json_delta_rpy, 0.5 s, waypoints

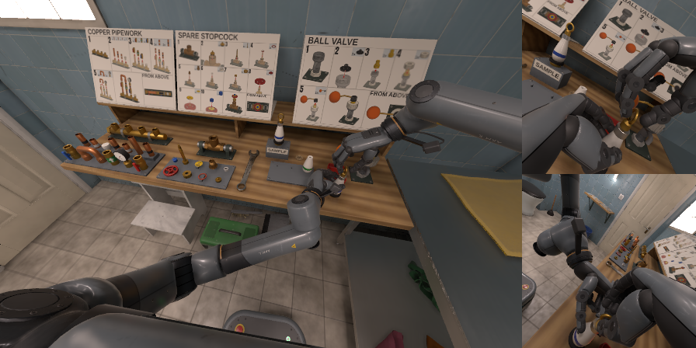R 539 -200 140, -1 7 -100, 1 100 7, 18, tips 17 30 123, 25 65 124, 6 64 124, -13 40 67. L 544 -193 71, 36 -85 -38, -92 -39 0, 21, tips 17 -27 124, 25 -63 125, 6 -65 124, -14 -43 57. Camera 129 11 515, 68 9 -73, 13 -99 0

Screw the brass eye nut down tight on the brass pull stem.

{"right": {"position": {"x": 0.3, "y": -0.2, "z": -6.9}, "rotation": {"roll": -0.2, "pitch": 0.1, "yaw": 9.9}, "thumb": {"thumb_x": 0.1, "thumb_y": -0.2, "thumb_z": 0.0}, "index": {"index_x": -0.2, "index_y": 0.1, "index_z": 0.0}, "middle": {"middle_x": 0.0, "middle_y": -0.3, "middle_z": -0.1}, "ring": {"ring_x": -0.2, "ring_y": 0.0, "ring_z": 0.1}}, "left": {"position": {"x": 0.7, "y": 0.2, "z": -3.9}, "rotation": {"roll": 0.3, "pitch": 0.3, "yaw": 0.0}, "grip": 0.07, "thumb": {"thumb_x": 2.3, "thumb_y": -28.0, "thumb_z": -9.2}, "index": {"index_x": -1.0, "index_y": 16.0, "index_z": -5.6}, "middle": {"middle_x": 0.0, "middle_y": 14.0, "middle_z": -6.0}, "ring": {"ring_x": 0.1, "ring_y": -0.1, "ring_z": 0.0}}}
